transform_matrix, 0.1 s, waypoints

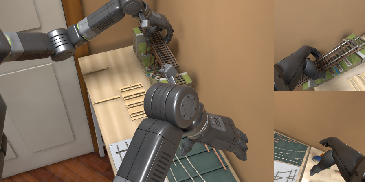R 571 -157 361, 0 0 -100, 100 0 0, 96, tips 15 -12 123, 21 106 124, 4 106 125, -13 107 122, -28 104 102. L 579 416 184, -1 4 -100, -99 -17 1, 53, tips 15 -11 124, 23 -80 125, 7 -79 125, -10 -42 56, -22 -42 51. Base. Camera 365 -481 964, 9 64 -76, 99 -15 -1
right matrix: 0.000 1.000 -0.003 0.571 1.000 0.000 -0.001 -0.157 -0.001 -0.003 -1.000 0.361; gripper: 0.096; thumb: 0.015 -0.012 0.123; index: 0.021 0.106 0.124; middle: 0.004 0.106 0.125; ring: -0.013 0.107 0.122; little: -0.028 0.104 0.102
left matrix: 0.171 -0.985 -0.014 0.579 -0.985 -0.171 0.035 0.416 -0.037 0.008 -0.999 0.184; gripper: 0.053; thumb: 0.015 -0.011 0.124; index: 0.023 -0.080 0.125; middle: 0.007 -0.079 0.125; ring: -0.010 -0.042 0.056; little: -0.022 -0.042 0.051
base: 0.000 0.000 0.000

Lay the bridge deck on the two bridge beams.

right matrix: 0.000 1.000 -0.002 0.570 1.000 0.000 0.000 -0.157 0.000 -0.002 -1.000 0.361
left matrix: 0.171 -0.985 -0.017 0.591 -0.984 -0.171 0.044 0.418 -0.046 0.009 -0.999 0.158; gripper: 0.039; thumb: 0.016 -0.023 0.123; index: 0.023 -0.075 0.125; middle: 0.007 -0.072 0.124; ring: -0.010 -0.041 0.057; little: -0.021 -0.041 0.051
base: -0.001 0.001 0.000
